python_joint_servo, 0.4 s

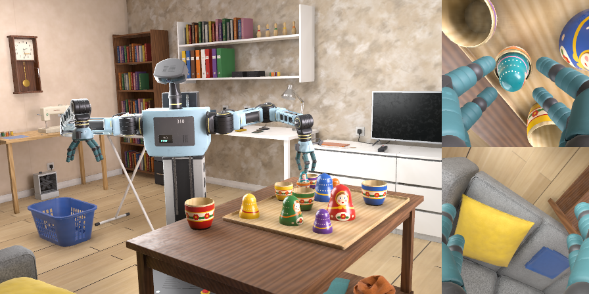R joints 89 78 -66 116 -80 110 130, 390 -338 995, 0 0 -100, 0 100 0, 112, tips 19 -66 131, 19 66 131, -19 66 131, -19 -66 131. L joints 82 137 -87 109 -89 86 -6, 139 623 882, -4 6 -100, 93 37 -2, 38, tips 18 27 131, 19 -27 131, -19 -28 130, -19 27 131. Torso joints 608. Base. Camera 2173 423 1339, -98 -10 -17, -9 100 -3
right.servo_j([1.546, 1.355, -1.155, 2.020, -1.397, 1.924, 2.266])
right.gripper.move(0.112)
right.move_thumb(0.019, -0.066, 0.131)
right.move_index(0.019, 0.066, 0.131)
right.move_middle(-0.019, 0.066, 0.131)
right.move_ring(-0.019, -0.066, 0.131)
left.servo_j([1.434, 2.385, -1.520, 1.901, -1.558, 1.507, -0.100])
left.gripper.move(0.038)
left.move_thumb(0.018, 0.027, 0.131)
left.move_index(0.019, -0.027, 0.131)
left.move_middle(-0.019, -0.028, 0.130)
left.move_ring(-0.019, 0.027, 0.131)
torso.move(0.608)
base.move(0.000, 0.000, 0.000)

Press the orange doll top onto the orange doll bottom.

right.servo_j([1.543, 1.357, -1.158, 2.022, -1.400, 1.920, 2.265])
left.servo_j([1.469, 2.136, -1.530, 1.334, -1.532, 1.533, -0.421])
left.gripper.move(0.043)
left.move_thumb(0.018, 0.030, 0.131)
left.move_index(0.019, -0.029, 0.131)
left.move_middle(-0.019, -0.030, 0.131)
left.move_ring(-0.019, 0.029, 0.131)
torso.move(0.610)
